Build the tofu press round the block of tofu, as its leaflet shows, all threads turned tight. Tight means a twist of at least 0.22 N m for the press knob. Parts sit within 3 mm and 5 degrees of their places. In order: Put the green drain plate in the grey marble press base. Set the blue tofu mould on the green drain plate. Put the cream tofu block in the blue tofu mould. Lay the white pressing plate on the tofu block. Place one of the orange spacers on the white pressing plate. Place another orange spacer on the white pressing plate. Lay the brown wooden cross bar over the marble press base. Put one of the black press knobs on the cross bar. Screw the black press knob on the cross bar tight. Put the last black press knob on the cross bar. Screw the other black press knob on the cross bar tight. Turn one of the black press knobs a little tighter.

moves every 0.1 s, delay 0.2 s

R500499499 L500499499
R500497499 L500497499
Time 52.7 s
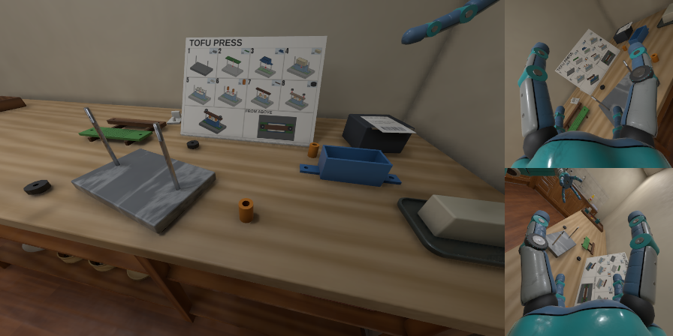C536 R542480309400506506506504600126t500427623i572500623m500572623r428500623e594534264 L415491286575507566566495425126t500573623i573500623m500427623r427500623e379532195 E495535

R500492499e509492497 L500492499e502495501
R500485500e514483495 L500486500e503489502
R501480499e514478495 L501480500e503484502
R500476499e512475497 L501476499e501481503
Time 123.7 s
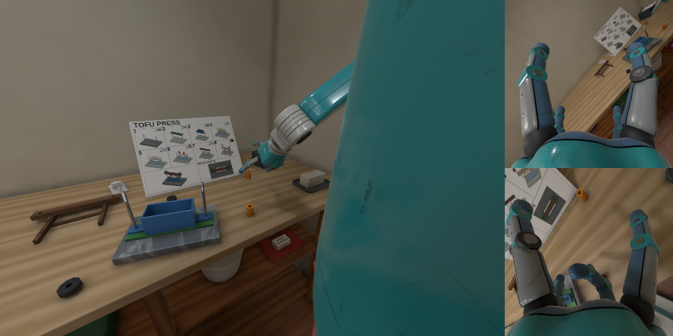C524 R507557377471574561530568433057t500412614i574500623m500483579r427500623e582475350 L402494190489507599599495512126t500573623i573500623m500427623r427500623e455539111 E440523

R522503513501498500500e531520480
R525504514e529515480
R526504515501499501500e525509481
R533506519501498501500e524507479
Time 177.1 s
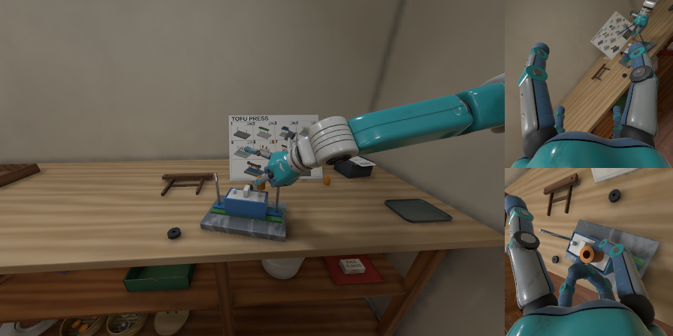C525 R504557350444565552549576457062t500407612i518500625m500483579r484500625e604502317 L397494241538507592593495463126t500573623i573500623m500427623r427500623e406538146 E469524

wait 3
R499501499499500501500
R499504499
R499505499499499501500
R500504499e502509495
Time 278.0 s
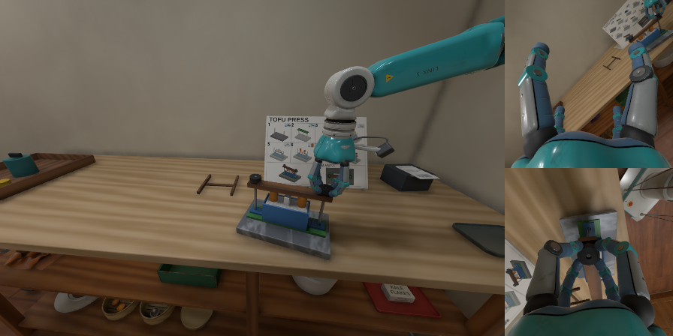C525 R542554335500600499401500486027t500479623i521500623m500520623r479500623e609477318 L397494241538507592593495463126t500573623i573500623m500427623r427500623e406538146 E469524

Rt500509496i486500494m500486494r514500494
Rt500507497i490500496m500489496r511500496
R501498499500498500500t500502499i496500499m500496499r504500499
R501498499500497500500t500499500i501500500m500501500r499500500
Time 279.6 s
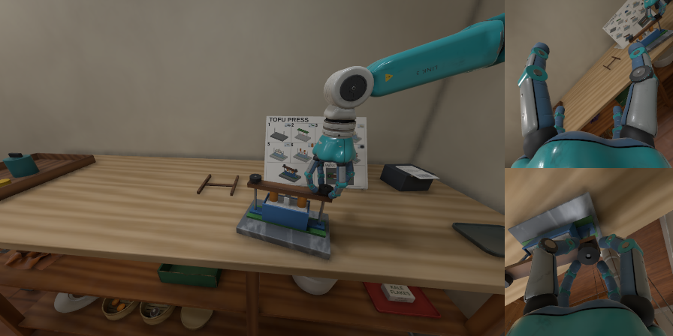C525 R542554335501600500529500404041t500473623i528500623m500528623r473500624e608476319 L397494241538507592593495463126t500573623i573500623m500427623r427500623e406538146 E469524

R500499499500442499500
R501499499499443499500
R501498500500442500500
R500498500500442500500
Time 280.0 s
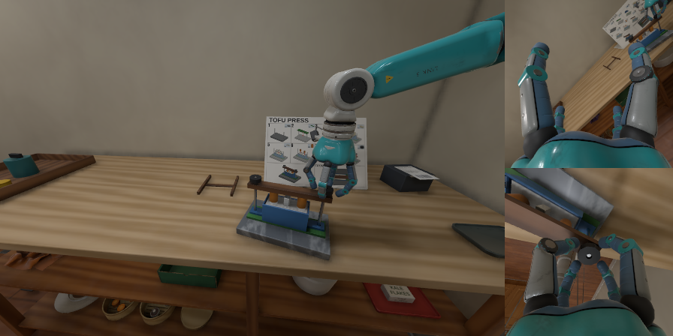C525 R542554335501600500592499461041t500473623i528500623m500528623r473500624e608476319 L397494241538507592593495463126t500573623i573500623m500427623r427500623e406538146 E469524

R500499499500442499500e499496501 Le499500500
R500499499500442499500
R500499500499442500500
R500499500499442499500
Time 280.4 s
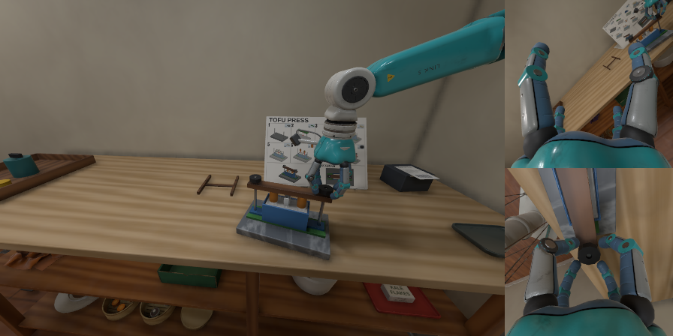C525 R542554335500600501589499546041t500473623i528500623m500528623r473500624e608474319 L397494241538507592593495463126t500573623i573500623m500427623r427500623e406538146 E469524

R501499500500442499500
R500499499500442500500
R500499499499442500500
R501499499500442499500e498495501
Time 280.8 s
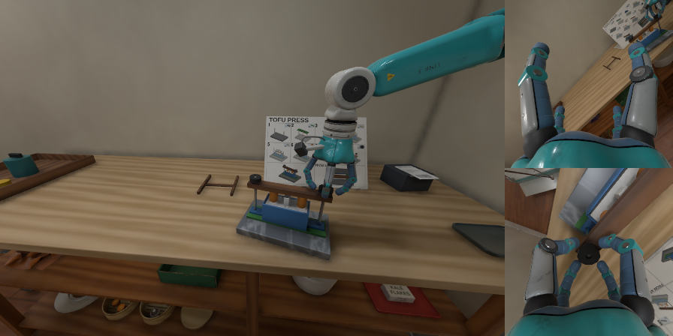C525 R542554335499600500521500598041t500473623i528500623m500528623r473500624e608474319 L397494241538507592593495463126t500573623i573500623m500427623r427500623e406538146 E469524

R500499500500442499500
R500498500500442499500
R500499500500442499500
R500498500500447500500
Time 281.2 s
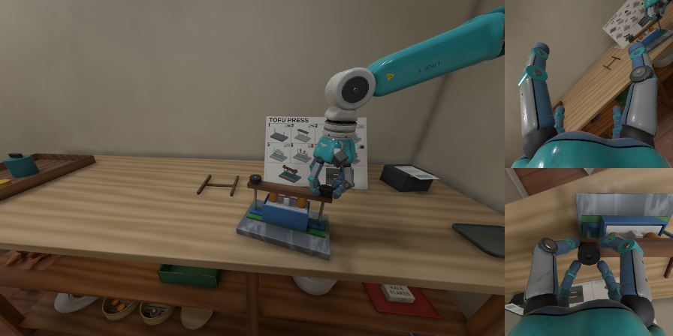C525 R542554335500600500438500579041t500473623i528500623m500528623r473500624e608473319 L397494241538507592593495463126t500573623i573500623m500427623r427500623e406538146 E469524

R500498500500467500500
R500499500500488500500
hold
hold
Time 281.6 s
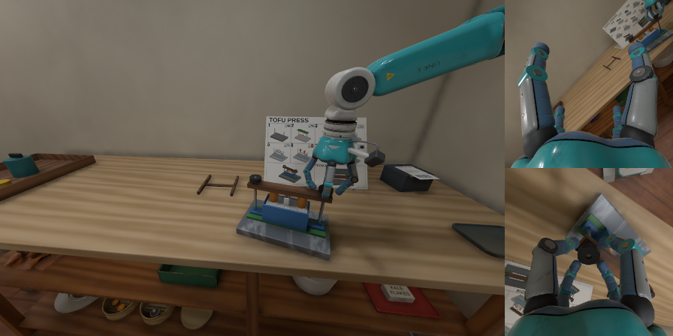C525 R542554335499600500408500538041t500473623i528500623m500528623r473500624e607472319 L397494241538507592593495463126t500573623i573500623m500427623r427500623e406538146 E469524

R500499499500501500500t500504500i495500500m500497500r506500499
R500498499500503500500t500505500m500496500
R500498500500505500500t500505500i494500499m500496500r506500499
R500499500500511500500t500505500i494500500m500496500r505500500
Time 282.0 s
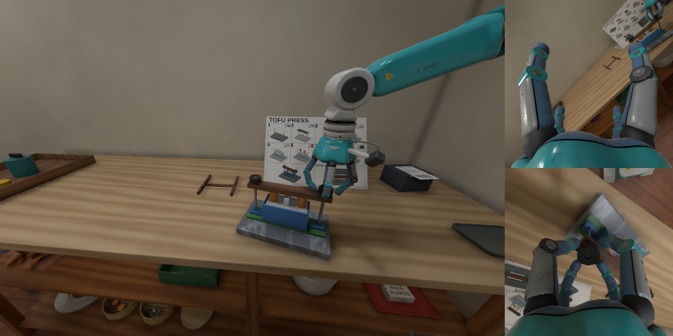C525 R542554335499600499408500540036t500476623i525500623m500526623r476500623e607473319 L397494241538507592593495463126t500573623i573500623m500427623r427500623e406538146 E469524

R500499499500530500500t500501500i495500500m500496500r499500500
R500499499500548501500t500499500i501500500m500496500r499500500
R500499499500556501500i501500499m500496500
R501499500500558500500t500504499i495500498m500497499r505500498e500499500
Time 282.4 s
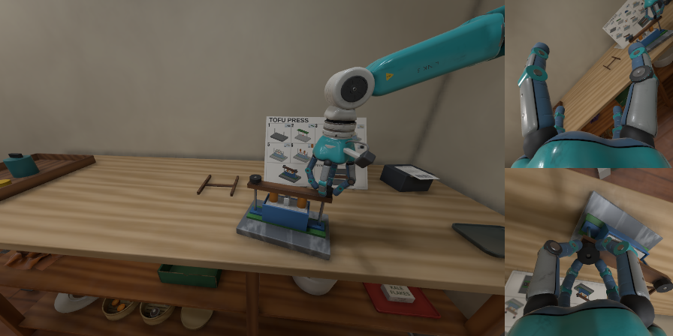C525 R542554335499600500433500574031t500477623i521500624m500522623r476500624e608473319 L397494241538507592593495463126t500573623i573500623m500427623r427500623e406538146 E469524

R501499500500557500500t500509496i486500495m500490495r513500495
R501499500501558501500t500514494i480500491m500482491r519500491
R501499499501558501500t500515493i480500490m500480490r521500490
R501499499500558501500
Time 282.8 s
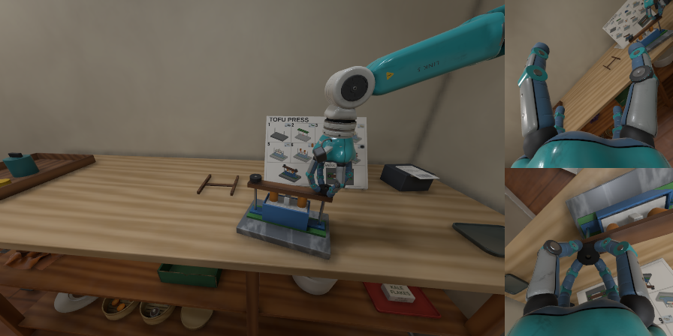C525 R542554335499600500514500599028t500479623i519500623m500521623r478500623e608473319 L397494241538507592593495463126t500573623i573500623m500427623r427500623e406538146 E469524

R501499499500558500500m500481491r520500491
R501498499500559500500e498499501
R501498498500558501500
R501499498501558501500
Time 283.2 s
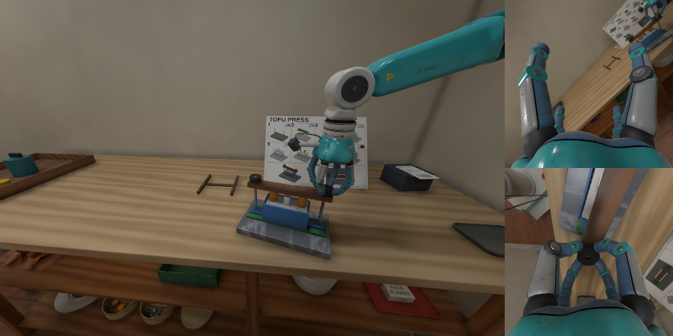C525 R542554335500600501585500553028t500479623i519500622m500521623r479500623e608474319 L397494241538507592593495463126t500573623i573500623m500427623r427500623e406538145 E469524

R500499498500558500500
R500498498500558500500
R500499498500558501500
R499499498501558501500
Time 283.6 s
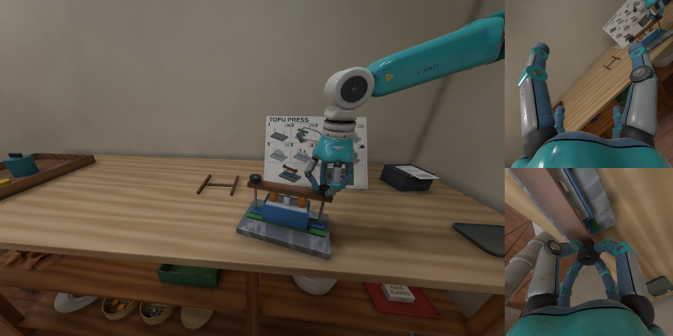C525 R542554336501600500595499468028t500479623i519500622m500521623r479500623e608475319 L397494241538507592593495463126t500573623i573500623m500427623r427500623e406538145 E469524

R499498498500559501500e499501500
R499498498500558501500
R499499499500558501500
R499499499500558500500
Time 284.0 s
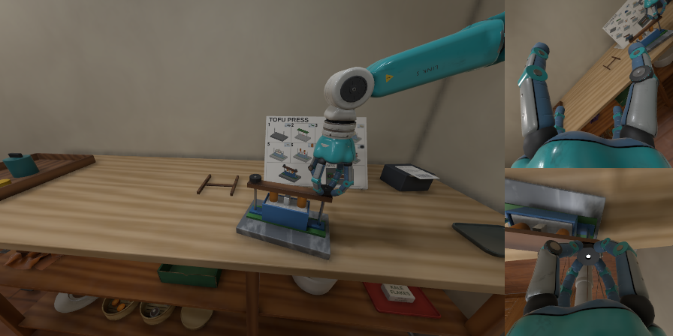C525 R542554335501600500536500407028t500479623i519500622m500520623r479500623e608476319 L397494241538507592593495463126t500573623i573500623m500427623r427500623e406538145 E469524

R499498499500558500500
R499498499501558501500e500501500
R499499500501558501500
R499498500500558501500
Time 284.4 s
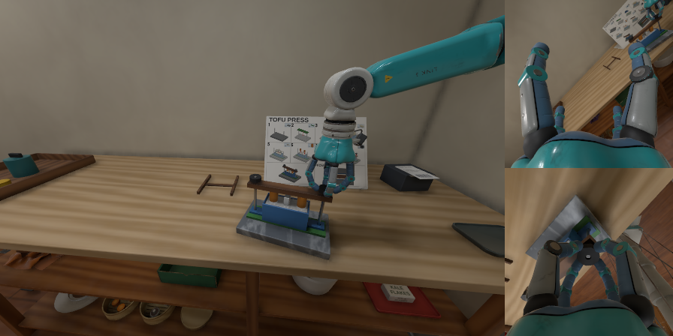C525 R542554335501600499452500413028t500479623i519500622m500520622r479500623e609477318 L397494241538507592593495463126t500573623i573500623m500427623r427500623e406538145 E469524

R499498500500558500500
R499499500500554500500e499500501
R499499500501534500500
hold
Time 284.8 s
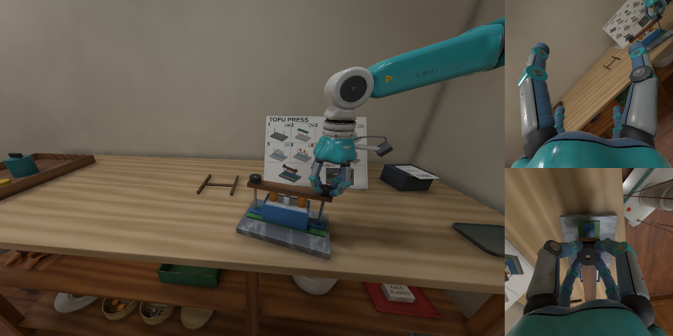C525 R542554335500600499402500479028t500479623i519500622m500520622r478500623e609477318 L397494241538507592593495463126t500573623i573500623m500427623r427500623e406538146 E469524

R500498501500502500500
hold
Ri481501490m499482491r520501490
Rt500511495i485501493m499486494r515501493
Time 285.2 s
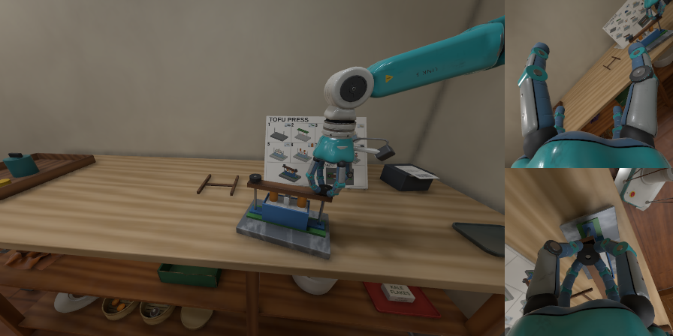C525 R542554335500600499400500490028t500479623i519500622m500520622r478500623e609477319 L397494241538507592593495463126t500573623i573500623m500427623r427500623e406538146 E469524

R500499501500498500500t500504498i495500498m500495498r505500498
R500499501500497500500t500499500i501500500m500501500r499500500
R500498500500495500500t500498500i502500500m500502500r498500500
R500499500500488500500t500497500i503500500m500503500r497500500
R500499500500470500500t500496500i503500500m500504500r496500500
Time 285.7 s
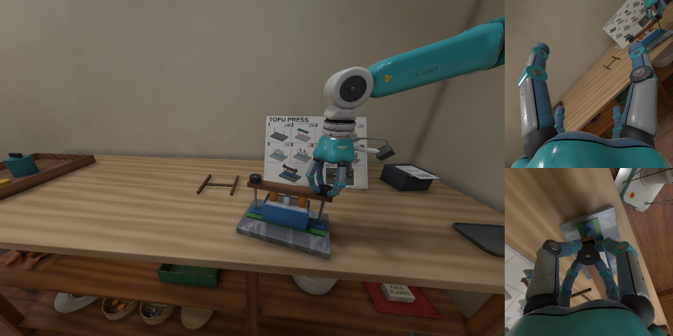C525 R542554335500600499401500486032t500477623i521500623m500522623r477500623e609477319 L397494241538507592593495463126t500573623i573500623m500427623r427500623e406538146 E469524

R500499500500452500500i506500500m500504500
R501499500500444500500i506500500m500503500
R501499500500442499500t500499500i504500500m500502500
R500499499500442499500e498497502
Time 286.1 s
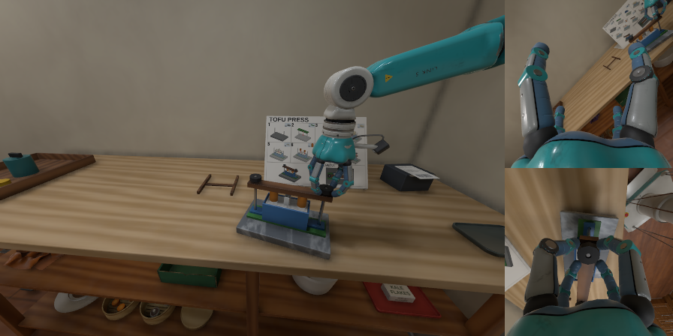C525 R542554335500600499428499431039t500473623i526500623m500526623r473500623e609477319 L397494241538507592593495463126t500573623i573500623m500427623r427500623e406538146 E469524

R500499499500441499500m500501500
R500498500500442500500
R501499499500442500500
R501499499500442499500
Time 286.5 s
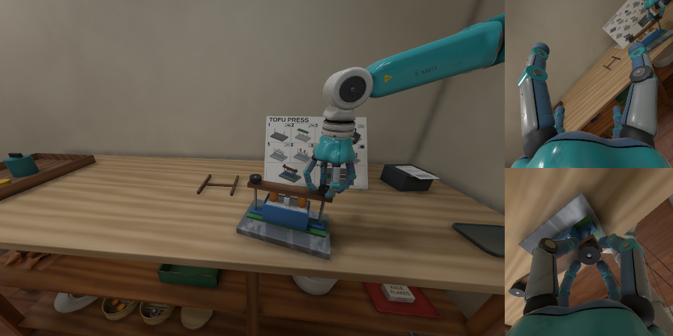C525 R542554335501600500507500400041t500473623i528500623m500527623r473500623e608476319 L397494241538507592593495463126t500573623i573500623m500427623r427500623e406538146 E469524

R500499499500442499500
R499499500499442500500e499496500
R500498500499442500500
R501498500500442499500
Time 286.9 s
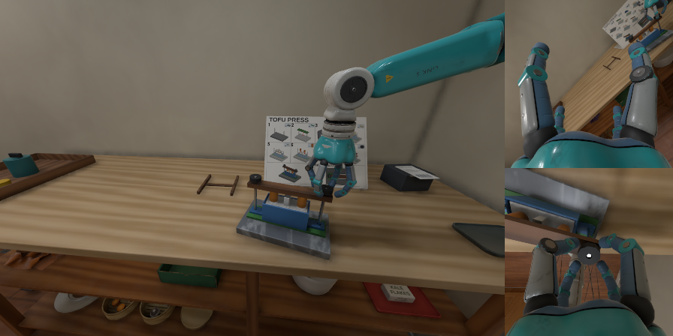C525 R542554335500600500581500442041t500473623i528500623m500527623r473500623e608475319 L397494241538507592593495463126t500573623i573500623m500427623r427500623e406538146 E469524

R501499499500442499500
R500499499500442500500
R500499500500442500500
R500499500500442499500e498496501
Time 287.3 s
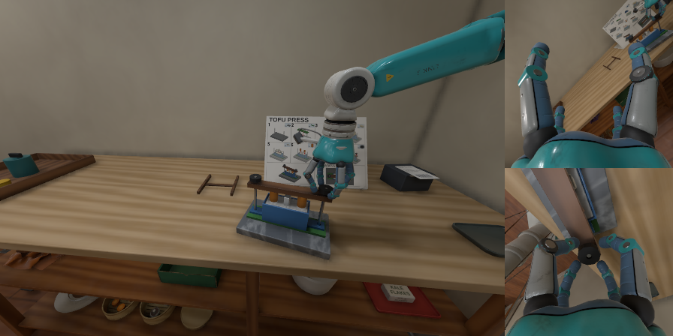C525 R542554335500600501597500525041t500473623i528500623m500527623r473500623e608475319 L397494241538507592593495463126t500573623i573500623m500427623r427500623e406538146 E469524

R500499499500442499500
R500499499499442500500
R501499499499442500500
R501498500500442499500
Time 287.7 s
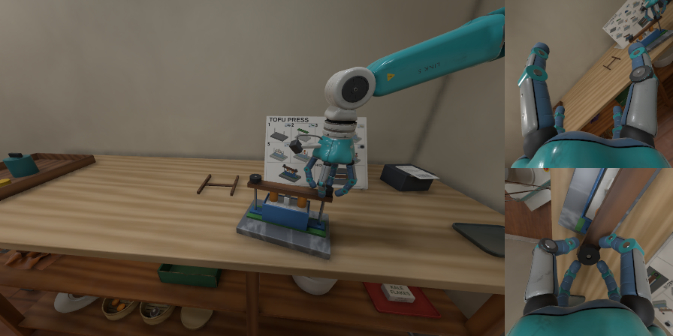C525 R542554335499600500542500591041t500473623i528500623m500527623r473500623e608473319 L397494241538507592593495463126t500573623i573500623m500427623r427500623e406538146 E469524

R500498500500441499500
R499499500500442500500
R500499500500442500500e498495501
R501499500500442499500
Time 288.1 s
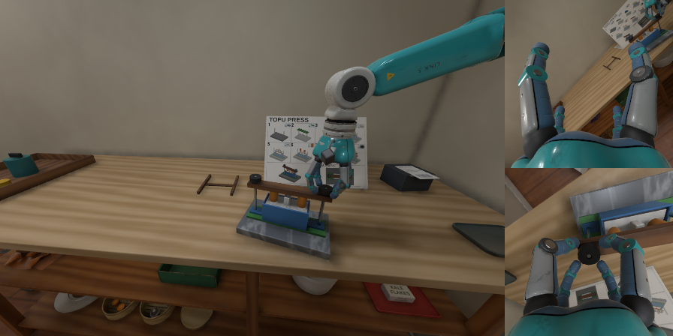C525 R542554335499600500457500590041t500473623i528500623m500527623r473500623e608473319 L397494241538507592593495463126t500573623i573500623m500427623r427500623e406538146 E469524

R500499500500446499500
R500499499500466499500
hold
hold
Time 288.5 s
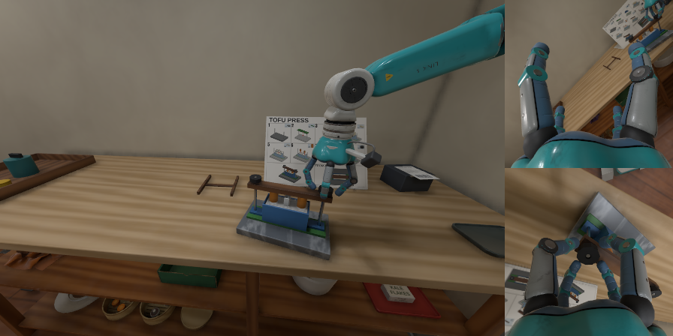C525 R542554335500600500408500539041t500473623i528500623m500527623r473500623e607472319 L397494241538507592593495463126t500573623i573500623m500427623r427500623e406538146 E469524

hold
R500499500500501500500t500505500i495500500m500496500r505500500
R500499500500502500500
R501499500500505500500t500505500i495500500m500496500r505500500
R501499499500511501500t500505500i495500500m500496500r505500500
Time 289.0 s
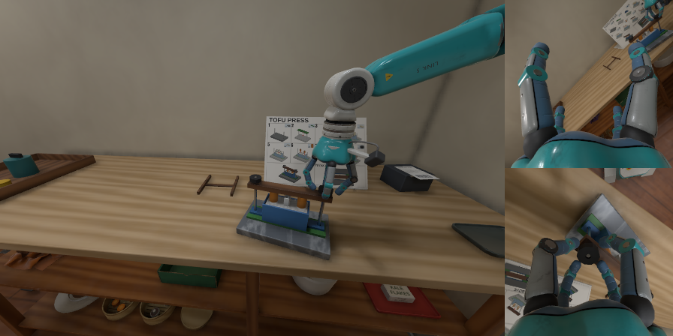C525 R542554335500600500408500538037t500475623i526500623m500526623r475500623e607472320 L397494241538507592593495463126t500573623i573500623m500427623r427500623e406538146 E469524

R500499499500530501500t500500499i495500500m500496500r505500500
R500499499500548501500t500499500i495500500m500496500r501500500
R500499500500556500500t500505498i496500498m500496498r505500497
R500499500500558500500t500511496i489500495m500489495r513500494
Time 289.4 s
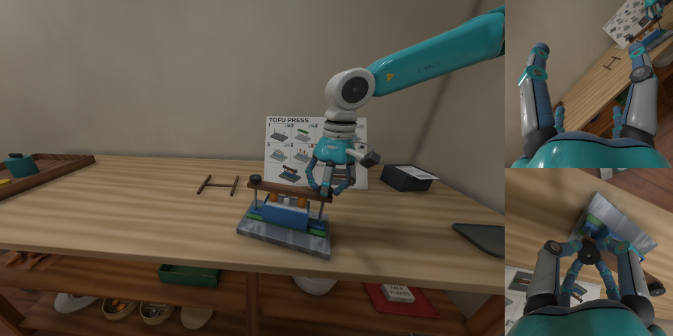C525 R542554335499600500425500566031t500477623i522500624m500522623r478500624e608473319 L397494241538507592593495463126t500573623i573500623m500427623r427500623e406538146 E469524

R500499500500559501500t500514494i484500492m500484492r519500491
R500499500501558501500t500511496i487500494m500487495r515500494e500498500
R500499500501558501500
R500498500500558501500
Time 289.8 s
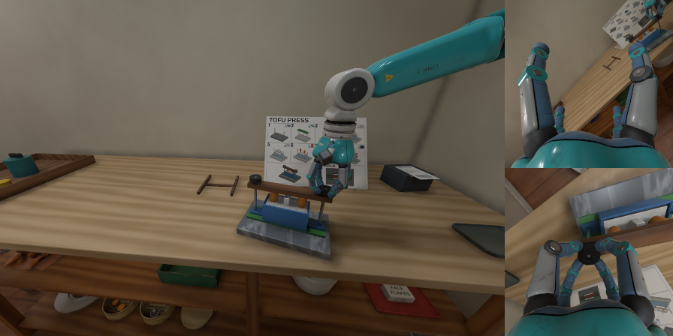C525 R542555335499600500503500600028t500479623i520500623m500521622r480500623e608473319 L397494241538507592593495463126t500573623i573500623m500427623r427500623e406538146 E469524

R500499500500558501500
R500499500501558500500
R500499499501558500500t500511495i486500494m500486494r515500493
R500499500500558501500t500512495i485500493m500485493r516500493
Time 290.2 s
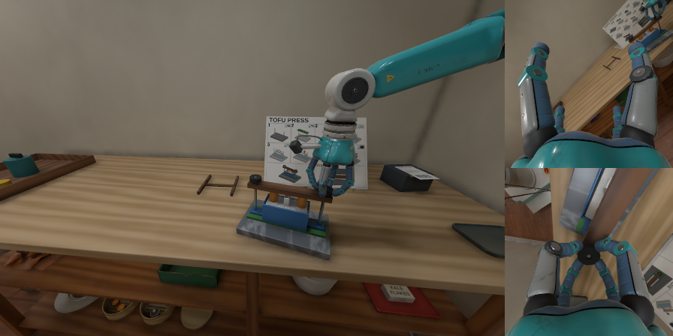C525 R542555335500600500578500562028t500479623i520500623m500521623r479500623e608475319 L397494241538507592593495463126t500573623i573500623m500427623r427500623e406538146 E469524

R500499500500558501500e499500500
R500499499501559501500
R500499499501558500500
R500499500500558500500
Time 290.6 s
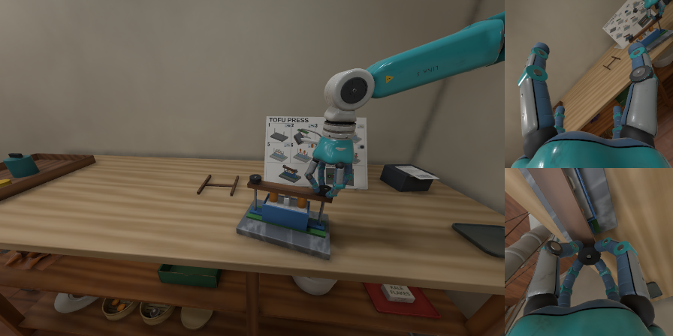C525 R542554335500600500598500479028t500480623i520500623m500521623r480500623e608474319 L397493241538507592593495463126t500573623i573500623m500427623r427500623e406538146 E469524

R500499500500558501500t500510496i487499494m500487494r514499494
R500499499500558501500
R500499499500558500500e500500500
R500499499500558500500
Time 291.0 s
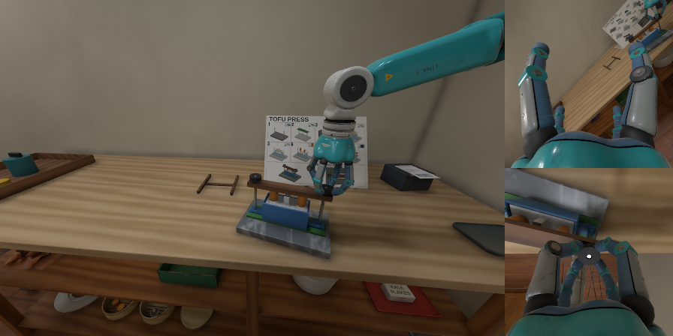C525 R542554335500600500547500411028t500479623i521500623m500521623r480500623e608476319 L397493241538507592593495463126t500573623i573500623m500427623r427500623e406538146 E469524

R500499499501558500500
R500499499501558500500
R500499500500558501500
R500499500500558501500t500511495i486499494r515499493e500501500
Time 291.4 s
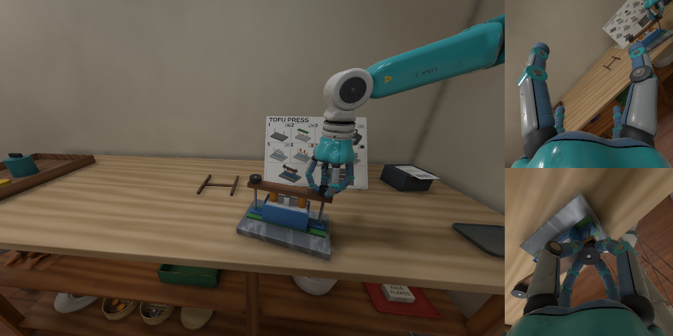C525 R542554335501600500462500408028t500479623i520500623m500521622r480500623e608477319 L397494241538507592593495463126t500573623i573500623m500427623r427500623e406538146 E469524

R500499499500558501500t500512495i485499493m499486494r516499493
R500499499500554500500t500510495i487499494m499488495r514499494
R500499499500534500500i487499494m499488495r514499494
R500499500500512500500t500511495i487499494m499487494r515499493
